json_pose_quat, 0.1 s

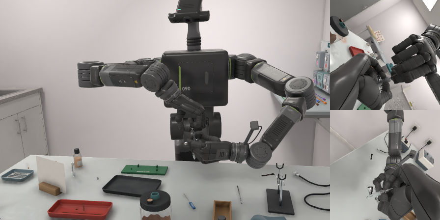R 446 -30 191, -5 4 -100, -1 100 4, 1, tips 17 33 106, 19 54 109, 7 43 74, -10 40 66, -21 39 60. L 437 -40 176, -65 -73 21, -75 67 2, 0, tips 18 -36 106, 19 -55 108, 7 -45 62, -11 -43 55, -23 -42 51. Base. Camera 1377 -72 502, -97 -5 -24, -4 100 -4
{"right": {"position": [0.446, -0.030, 0.191], "rotation": [0.025, 0.008, -0.999, -0.020], "gripper": 0.001, "thumb": [0.017, 0.033, 0.106], "index": [0.019, 0.054, 0.109], "middle": [0.007, 0.043, 0.074], "ring": [-0.010, 0.040, 0.066], "little": [-0.021, 0.039, 0.060]}, "left": {"position": [0.437, -0.040, 0.176], "rotation": [0.714, 0.264, -0.569, 0.312], "gripper": 0.000, "thumb": [0.018, -0.036, 0.106], "index": [0.019, -0.055, 0.108], "middle": [0.007, -0.045, 0.062], "ring": [-0.011, -0.043, 0.055], "little": [-0.023, -0.042, 0.051]}, "base": [0.000, 0.000, 0.000]}

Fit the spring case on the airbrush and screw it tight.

{"right": {"position": [0.447, -0.032, 0.192], "rotation": [0.020, -0.101, -0.994, -0.017], "gripper": 0.000, "thumb": [0.018, 0.038, 0.104], "index": [0.020, 0.052, 0.106], "middle": [0.007, 0.043, 0.071], "ring": [-0.010, 0.041, 0.064], "little": [-0.021, 0.040, 0.058]}, "left": {"position": [0.437, -0.040, 0.177], "thumb": [0.020, -0.055, 0.095], "index": [0.024, -0.035, 0.090], "little": [-0.022, -0.042, 0.050]}}
